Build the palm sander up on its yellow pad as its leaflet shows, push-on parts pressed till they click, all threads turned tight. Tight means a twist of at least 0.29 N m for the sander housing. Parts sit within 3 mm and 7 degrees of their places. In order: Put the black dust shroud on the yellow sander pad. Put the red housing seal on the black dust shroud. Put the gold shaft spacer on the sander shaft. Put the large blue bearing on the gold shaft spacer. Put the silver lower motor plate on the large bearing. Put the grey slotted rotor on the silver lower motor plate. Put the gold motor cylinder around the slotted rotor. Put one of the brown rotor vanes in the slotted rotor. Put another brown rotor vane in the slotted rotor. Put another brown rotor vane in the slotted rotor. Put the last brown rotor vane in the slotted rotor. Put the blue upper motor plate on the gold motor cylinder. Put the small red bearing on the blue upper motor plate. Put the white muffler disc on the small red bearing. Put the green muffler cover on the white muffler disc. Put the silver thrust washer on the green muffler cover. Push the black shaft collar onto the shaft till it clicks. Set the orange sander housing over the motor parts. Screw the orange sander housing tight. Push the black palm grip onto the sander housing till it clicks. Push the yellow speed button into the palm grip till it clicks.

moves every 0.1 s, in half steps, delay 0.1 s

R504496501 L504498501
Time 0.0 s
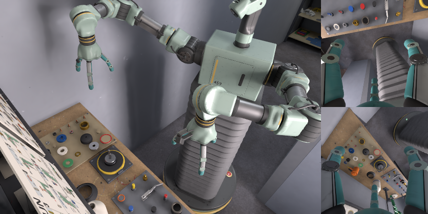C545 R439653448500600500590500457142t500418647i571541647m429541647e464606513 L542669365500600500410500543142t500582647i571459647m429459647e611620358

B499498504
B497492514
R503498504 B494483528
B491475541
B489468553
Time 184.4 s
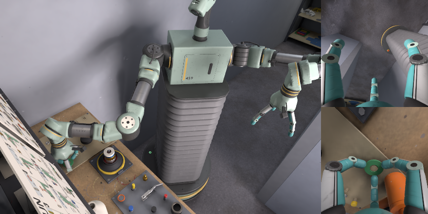C545 R410736391500600500448500415039t500470633i523513632m477513632e480678400 L626673408500600500401500487142t500582647i571459647m429459647e682629447

R507464505
R525436505
R550416505
R582414505
R609422506
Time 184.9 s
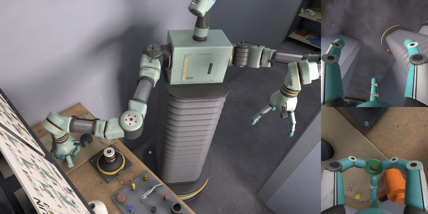C545 R417725391500600500448500415039t500470633i523512632m477513632e486670396 L626673408500600500401500487142t500582647i571459647m429459647e682629447

R625432506e626444480
R632438509e628442488
R634440509
R632444509
R624450509
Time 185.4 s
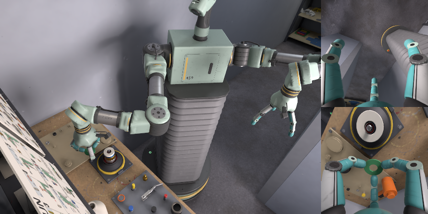C545 R443712393500600500448499415039t500470633i523512632m477512632e512659394 L626673408500600500401500487142t500582647i571459647m429459647e682629447

R610462510
R575486508
R540508505
R513514504
hold
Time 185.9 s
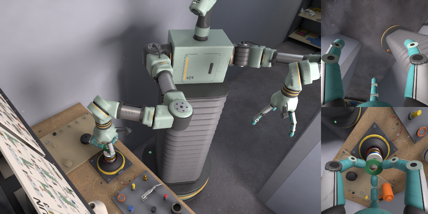C545 R458710394500600500448500415039t500470633i523512632m477512632e527657396 L626673408500600500401500487142t500582647i571459647m429459647e682629447

R498504502
hold
hold
hold
hold
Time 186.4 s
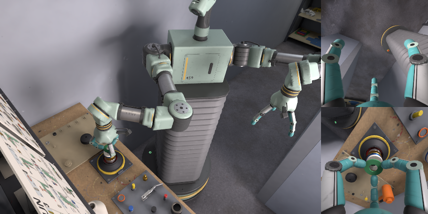C545 R458710394500600500448500415039t500470633i523512632m477513632e527657396 L626673408500600500401500487142t500582647i571459647m429459647e682629447

Rt500502499
R496500501m504498498
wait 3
R498504500
R496508501
R496514501
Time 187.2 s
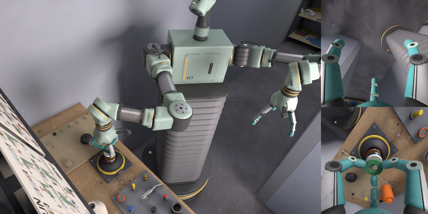C545 R457711393500600500448500415039t500470633i523512632m477512632e526658396 L626673408500600500401500487142t500582647i571459647m429459647e682629447

R498516502
R498516502
R500514502
R498510502
hold
